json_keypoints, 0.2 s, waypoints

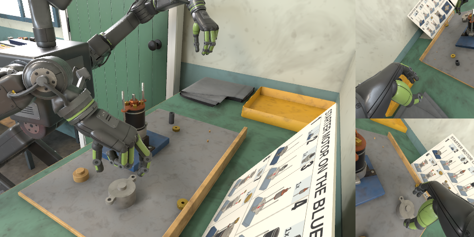R 471 -358 96, 0 -1 -100, 97 26 0, 71, tips 15 4 125, 23 90 126, 6 90 125, -10 40 66, -22 39 59. L 529 209 240, 0 0 -100, -76 65 0, 33, tips 15 -23 125, 24 -70 125, 6 -71 125, -10 -40 66, -22 -39 59. Base. Camera 678 -728 427, -21 87 -46, 96 26 5
{"right": {"points": [471.1, -356.9, 215.6, 427.6, -369.6, 95.6, 515.2, -345.9, 95.7], "thumb": [14.9, 4.1, 124.5], "index": [23.3, 89.8, 125.9], "middle": [6.1, 89.8, 125.4], "ring": [-10.0, 40.4, 66.1], "little": [-21.6, 39.3, 59.2]}, "left": {"points": [529.3, 208.4, 359.6, 509.2, 226.1, 239.7, 549.1, 191.9, 239.5], "thumb": [15.1, -23.0, 124.5], "index": [23.8, -70.1, 125.3], "middle": [6.4, -70.9, 125.4], "ring": [-9.8, -40.2, 65.8], "little": [-21.6, -39.3, 59.3]}, "base": [0.0, 0.0, 0.000]}

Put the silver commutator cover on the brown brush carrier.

{"right": {"points": [473.3, -364.0, 202.2, 429.7, -376.2, 82.2, 517.3, -353.4, 82.2], "thumb": [15.0, 4.2, 124.6], "index": [23.3, 89.7, 125.9], "middle": [6.1, 89.6, 125.3], "ring": [-10.1, 40.5, 65.7], "little": [-21.5, 39.6, 59.2]}, "left": {"points": [529.3, 208.6, 359.4, 509.3, 226.2, 239.5, 549.0, 192.2, 239.3], "thumb": [15.2, -23.1, 124.5], "index": [23.6, -70.4, 125.3], "middle": [6.4, -71.2, 125.7], "ring": [-9.8, -40.8, 64.9], "little": [-21.2, -39.4, 58.5]}}
